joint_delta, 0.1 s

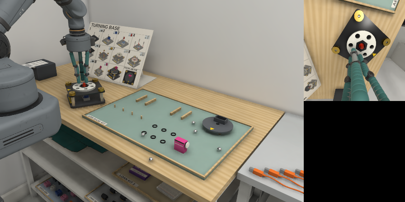R joints -82 62 47 83 -16 59 42, 491 308 885, 0 0 -100, -61 -79 0, 21. Torso joints 754. Camera -171 -648 1319, 69 58 -43, 64 -77 1

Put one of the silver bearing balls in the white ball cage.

R511501452512486544498500
